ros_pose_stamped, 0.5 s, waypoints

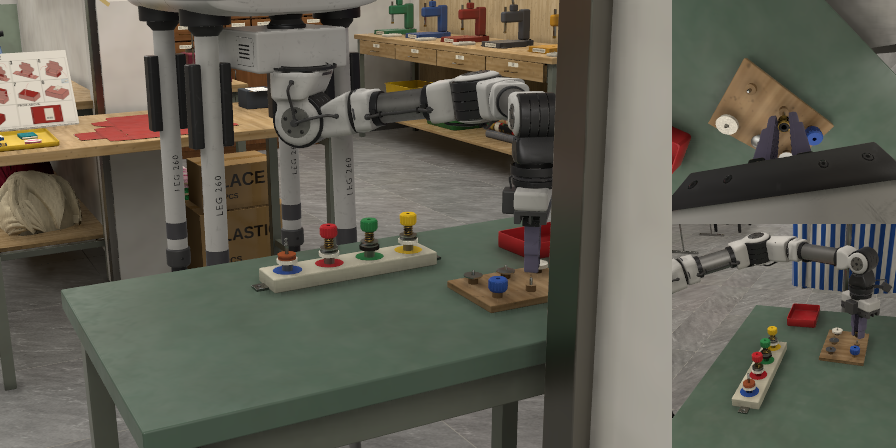R 859 61 58, 1 0 -100, 70 -72 1, 15. Base. Camera 1895 -846 500, -84 46 -27, 49 87 -3
pose: {position: {x: 0.8591, y: 0.0614, z: 0.0584}, orientation: {x: 0.926, y: 0.377, z: 0.005, w: 0.001}}
gripper: {position: 0.0155}
base: {forward: 0.0000, left: 0.0000, turn_left: 0.000}

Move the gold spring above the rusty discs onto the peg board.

pose: {position: {x: 0.8595, y: 0.0624, z: 0.0418}, orientation: {x: 0.924, y: 0.382, z: 0.004, w: 0.001}}
gripper: {position: 0.0094}
base: {forward: -0.0004, left: -0.0003, turn_left: 0.000}
